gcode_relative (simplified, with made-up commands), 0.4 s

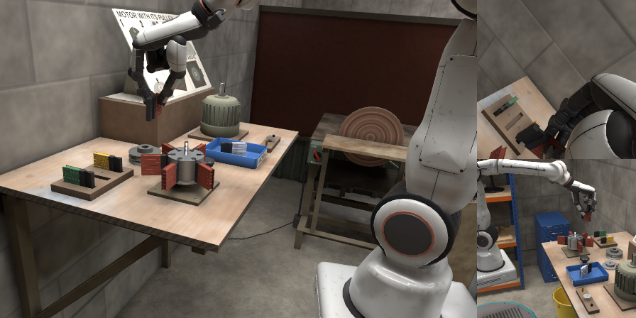R 578 -206 1020, 14 -16 -98, 99 6 14, 6, tips 22 54 176, 33 81 178, 9 81 177, -14 61 80, -31 60 72. Base. Camera 298 549 1185, 10 -93 -35, -99 -14 8

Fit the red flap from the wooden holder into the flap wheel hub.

G91 G1 X-35.0 Y-5.5 Z-2.2 A0.1 B0.1 C-18.0 S0.0
